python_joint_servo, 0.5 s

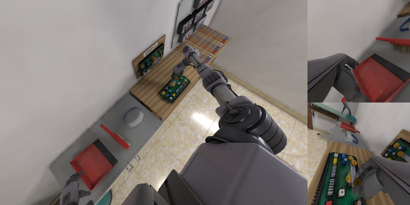R joints 22 47 49 81 -91 -88, 392 -568 905, -14 9 -99, 50 87 1, 20, tips 15 30 125, 22 65 125, 5 65 126, -12 43 56, -28 40 50. L joints -35 46 131 16 -51 25, 345 373 974, 6 7 -100, -98 17 -4, 96, tips 15 12 123, 26 -105 124, 5 -106 125, -16 -106 122, -40 -102 103. Torso joints 578. Base. Camera 197 -42 1665, 24 -27 -93, -75 -66 0
right.servo_j([0.380, 0.827, 0.852, 1.416, -1.589, -1.540])
right.gripper.move(0.020)
right.move_thumb(0.015, 0.030, 0.125)
right.move_index(0.022, 0.065, 0.125)
right.move_middle(0.005, 0.065, 0.126)
right.move_ring(-0.012, 0.043, 0.056)
right.move_little(-0.028, 0.040, 0.050)
left.servo_j([-0.619, 0.801, 2.290, 0.282, -0.887, 0.435])
left.gripper.move(0.096)
left.move_thumb(0.015, 0.012, 0.123)
left.move_index(0.026, -0.105, 0.124)
left.move_middle(0.005, -0.106, 0.125)
left.move_ring(-0.016, -0.106, 0.122)
left.move_little(-0.040, -0.102, 0.103)
torso.move(0.578)
base.move(0.000, 0.000, 0.000)

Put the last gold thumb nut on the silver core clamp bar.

right.servo_j([0.314, 0.882, 0.985, 1.491, -1.593, -1.451])
right.gripper.move(0.033)
right.move_thumb(0.014, 0.022, 0.125)
right.move_index(0.023, 0.071, 0.125)
right.move_middle(0.005, 0.071, 0.126)
right.move_ring(-0.012, 0.040, 0.062)
right.move_little(-0.027, 0.038, 0.056)
